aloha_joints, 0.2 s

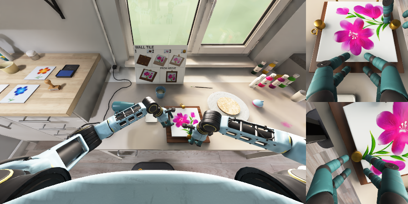R joints 28 69 -65 132 52 -79 79, 294 -234 53, -1 0 -100, 95 -30 -1, 36, tips 18 -26 131, 19 26 131, -19 23 131, -19 -23 131. L joints 34 12 -63 86 54 -64 55, 404 -109 40, 0 -56 -83, -100 1 0, 30, tips 19 23 131, 19 -23 131, -19 -23 131, -19 23 131. Torso joints 724. Base. Head 0 55. Camera 123 -1 654, 57 0 -82, 0 -100 0
[0.593, 0.206, -1.102, 1.500, 0.942, -1.114, 0.953, 0.27, 0.019, 0.023, 0.131, 0.019, -0.023, 0.131, -0.019, -0.023, 0.131, -0.019, 0.023, 0.131, 0.482, 1.212, -1.130, 2.310, 0.914, -1.373, 1.383, 0.32, 0.018, -0.026, 0.131, 0.019, 0.026, 0.131, -0.019, 0.023, 0.131, -0.019, -0.023, 0.131, 0.724, 0.000, 0.000, 0.000, -0.001, 0.960]

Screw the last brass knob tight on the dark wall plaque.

[0.588, 0.204, -1.105, 1.484, 0.943, -1.102, 0.941, 0.27, 0.019, 0.023, 0.131, 0.019, -0.023, 0.131, -0.019, -0.026, 0.132, -0.019, 0.029, 0.133, 0.559, 1.191, -1.180, 2.269, 0.944, -1.374, 0.705, 0.32, 0.018, -0.026, 0.131, 0.019, 0.026, 0.131, -0.019, 0.026, 0.131, -0.019, -0.025, 0.131, 0.724, 0.000, 0.000, 0.000, 0.001, 0.959]
